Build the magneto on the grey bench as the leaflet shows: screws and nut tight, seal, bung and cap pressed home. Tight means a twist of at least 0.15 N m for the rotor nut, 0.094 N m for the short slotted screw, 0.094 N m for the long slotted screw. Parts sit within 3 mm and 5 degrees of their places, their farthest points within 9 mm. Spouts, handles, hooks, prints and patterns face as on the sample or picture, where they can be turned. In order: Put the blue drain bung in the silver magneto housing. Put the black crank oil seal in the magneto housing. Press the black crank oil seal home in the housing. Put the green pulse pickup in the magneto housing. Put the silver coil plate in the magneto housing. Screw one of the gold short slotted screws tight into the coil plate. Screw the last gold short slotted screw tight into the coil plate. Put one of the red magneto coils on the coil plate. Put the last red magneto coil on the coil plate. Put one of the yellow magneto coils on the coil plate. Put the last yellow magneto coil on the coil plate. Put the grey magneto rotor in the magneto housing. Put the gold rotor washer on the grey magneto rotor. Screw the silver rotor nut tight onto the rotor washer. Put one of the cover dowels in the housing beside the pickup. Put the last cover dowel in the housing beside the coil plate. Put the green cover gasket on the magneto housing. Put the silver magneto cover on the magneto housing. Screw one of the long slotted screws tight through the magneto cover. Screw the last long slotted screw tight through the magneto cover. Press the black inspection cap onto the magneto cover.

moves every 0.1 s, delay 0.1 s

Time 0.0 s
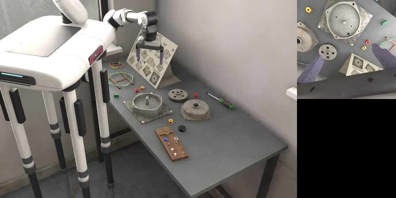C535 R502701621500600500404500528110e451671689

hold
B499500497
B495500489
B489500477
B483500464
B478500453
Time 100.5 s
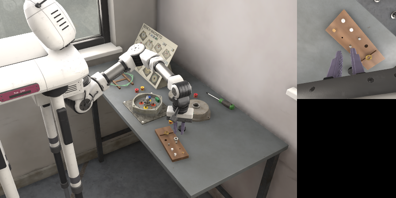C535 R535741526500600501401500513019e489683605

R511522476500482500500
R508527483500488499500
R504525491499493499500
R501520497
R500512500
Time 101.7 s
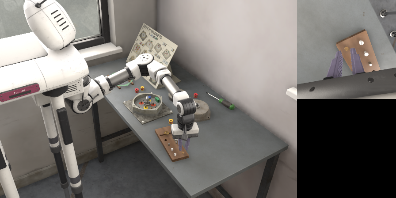C535 R540755517500600500401500488019e498692596

R500513499
R500508500
R500503500
hold
R500500500500500500481
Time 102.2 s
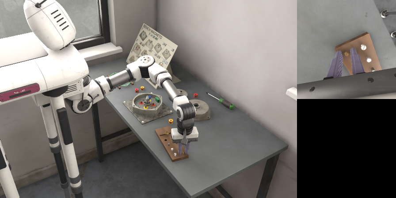C535 R540760516500600500401500488019e498694595

hold
hold
hold
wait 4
R500495500
R500488500
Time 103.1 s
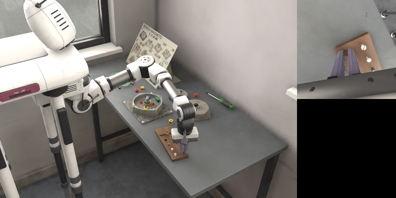C535 R540760516500600500401500488009e498694595

R500475500
R499463502500498500500
R496457509500490500500
R492459518501481500500
R489471524500474500500
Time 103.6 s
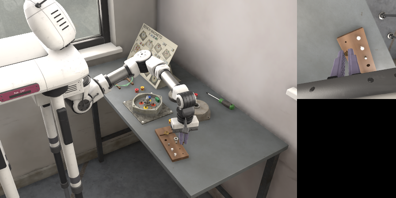C535 R538744518500600500402501479009e496687596

R487484527500470501500e484499524
R486494529500469501500e484506526
R487498529500469500500e481501525
R487499529500469500500
R486500529500468500500e479500523
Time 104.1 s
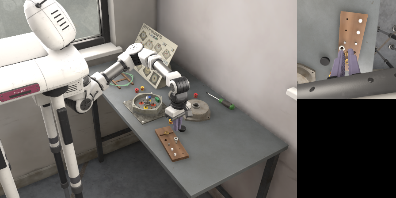C535 R532738533500600500427501432009e486684608

R486501529500468501500e481508523
R487501529500469500500e479505522
R487500529500469500500
R486499529500469500500
R486500528500469501500e473494517
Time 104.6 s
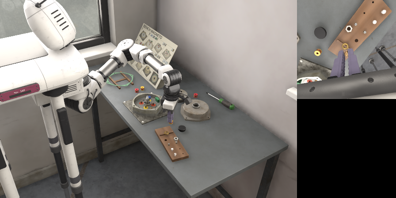C535 R525738548500600500474500403009e475684620

R487500529501469501500e477507519
R487500529501469500500e476510519
R487500529500468500500
R486500529500468500500
R486500529500469500500
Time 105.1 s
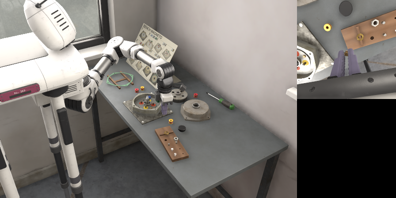C535 R518738563500600500530500405009e461684630

R486500529500469500500
R487500529500469501500e472503512
R487500528500469501500e475512513
R487500529501469500500e473508511
R487500529501469500500
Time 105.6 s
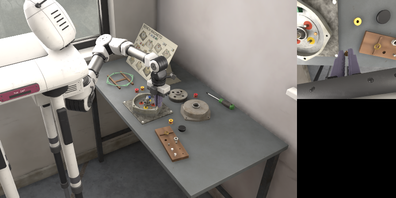C535 R511738578500600500576500435009e446684636

R486499529500469500500
R486500529500469500500
R487500529500469500500
R487500529501469500500e472496501
R487500529500469500500e474512506
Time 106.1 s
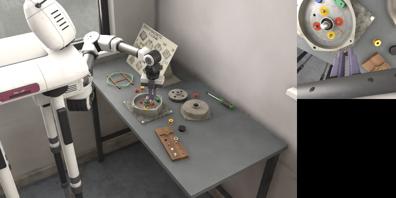C535 R505738593500600500599500485009e429682639

R487500529500469500500e475512505
R486501529500469500500e474504501
R486501529501469500500
R486503529500469500500
R487510529500469500500
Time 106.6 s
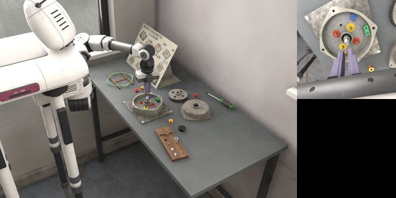C535 R498738608500600501592499540009e415684640

R488517527500471500500
R491527520500478500500
R494533512500487500500
R497531505500494500500e498515504
R499523501
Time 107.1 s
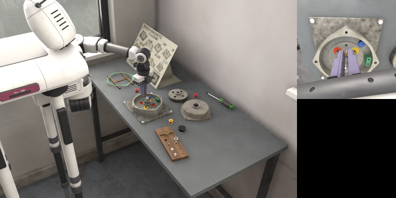C535 R493750618500600500570500572009e406685639

R500512500
R500504500
hold
hold
R500500500500494500500
R500501500500488500500
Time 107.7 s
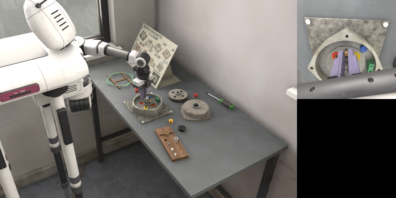C535 R493755618500600500569500572009e406689640

R499501500500485500500
R499502500500486500500
R499504500500491500500
R500507500
R501507499
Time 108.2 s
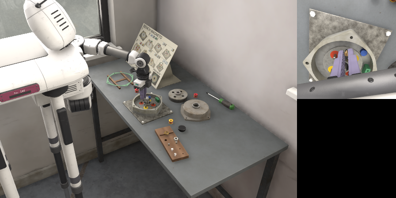C535 R493756618500600501553500585009e406687640

R501506499
R500504500
hold
hold
R500501500500523500500
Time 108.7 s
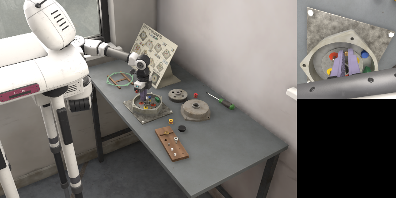C535 R493758618500600500552500585009e407688640

R500501500500546500500
R500501500500558500500e499518505
R500501500500559500500
R500501499500560500500
R500501499500559500500
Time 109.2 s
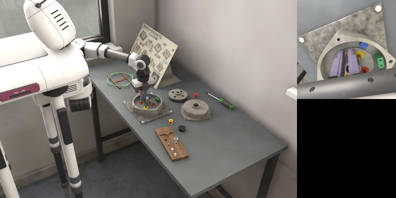C535 R493758618500600500595500530009e406694642

R500501499500559500500
R500501499500559500500
R500501499500560500500e500516503
R500501499500559500500
R500501499500559500500
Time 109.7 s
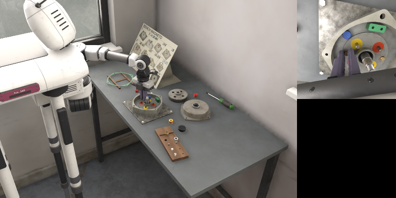C535 R493758618500600501574500432009e407700643

R500501499500559501500
R500501499500559501500
R500501499500559500500
R500501499500559500500
R500501499500559500500e501511501
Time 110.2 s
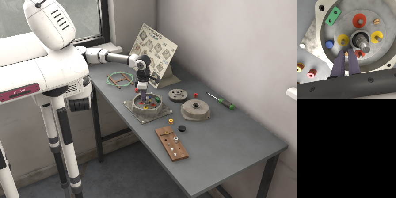C535 R493758618500600501479501402009e407705644

R500501499500559501500
R500501499500559501500
R500501499500559500500
R500501499499559500500e499512501
R500501500499559500500
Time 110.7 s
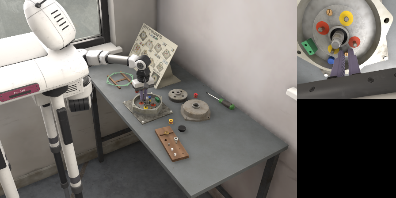C535 R493758618500600501405501469009e408709644

R500500500500559501500
R500500500500559500500
R500500500500559500500
R500500500500558500500
R500500500500558500500e500491499
